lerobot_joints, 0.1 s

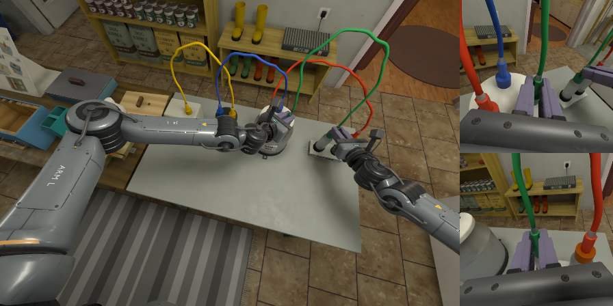R joints 78 62 -109 102 10 -24 -93, 662 -275 178, 89 27 -37, 29 -96 0, 14. L joints 79 22 -102 95 -4 -40 -86, 643 -87 223, 78 -50 -37, -54 -84 0, 14. Torso joints 586. Base. Camera 222 15 738, 41 11 -90, 25 -97 0
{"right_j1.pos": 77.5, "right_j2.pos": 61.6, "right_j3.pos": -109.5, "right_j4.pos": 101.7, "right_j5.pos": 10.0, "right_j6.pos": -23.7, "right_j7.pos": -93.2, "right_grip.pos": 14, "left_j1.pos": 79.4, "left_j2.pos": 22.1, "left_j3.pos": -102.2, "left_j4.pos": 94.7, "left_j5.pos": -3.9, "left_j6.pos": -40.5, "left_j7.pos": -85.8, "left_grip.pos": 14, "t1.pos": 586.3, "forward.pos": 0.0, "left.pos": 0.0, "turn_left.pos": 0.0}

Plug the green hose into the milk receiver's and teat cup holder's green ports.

{"right_j1.pos": 76.8, "right_j2.pos": 61.6, "right_j3.pos": -110.4, "right_j4.pos": 101.9, "right_j5.pos": 6.8, "right_j6.pos": -24.5, "right_j7.pos": -92.5, "right_grip.pos": 0, "left_j1.pos": 78.3, "left_j2.pos": 22.1, "left_j3.pos": -102.5, "left_j4.pos": 94.5, "left_j5.pos": -7.3, "left_j6.pos": -40.5, "left_j7.pos": -84.6, "left_grip.pos": 0, "t1.pos": 583.0, "forward.pos": 0.2, "left.pos": -0.1, "turn_left.pos": 0.0}
